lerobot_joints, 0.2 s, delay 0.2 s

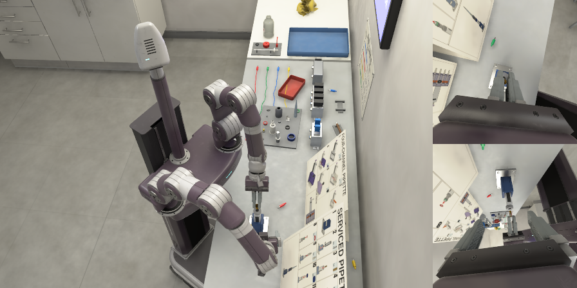R joints 0 44 19 78 -143 -77 29, 417 -56 252, -48 58 -66, -77 -64 -1, 94. L joints -10 -14 65 121 121 25 15, 300 63 209, 27 -42 -86, -83 -56 1, 11. Torso joints 795. Base. Camera 866 -647 1707, -47 44 -76, 76 64 -10
{"right_j1.pos": -0.5, "right_j2.pos": 44.3, "right_j3.pos": 19.2, "right_j4.pos": 78.4, "right_j5.pos": -143.1, "right_j6.pos": -76.8, "right_j7.pos": 28.7, "right_grip.pos": 100, "left_j1.pos": -10.1, "left_j2.pos": -14.2, "left_j3.pos": 65.4, "left_j4.pos": 120.5, "left_j5.pos": 120.6, "left_j6.pos": 25.3, "left_j7.pos": 15.1, "left_grip.pos": 11, "t1.pos": 795.2, "forward.pos": 0.0, "left.pos": 0.0, "turn_left.pos": 0.0}

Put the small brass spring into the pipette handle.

{"right_j1.pos": -0.5, "right_j2.pos": 43.6, "right_j3.pos": 20.5, "right_j4.pos": 77.6, "right_j5.pos": -143.2, "right_j6.pos": -77.0, "right_j7.pos": 28.8, "right_grip.pos": 100, "left_j1.pos": -11.5, "left_j2.pos": -11.3, "left_j3.pos": 63.8, "left_j4.pos": 120.3, "left_j5.pos": 124.0, "left_j6.pos": 25.4, "left_j7.pos": 12.7, "left_grip.pos": 10, "t1.pos": 794.7, "forward.pos": -0.2, "left.pos": 0.0, "turn_left.pos": 0.0}
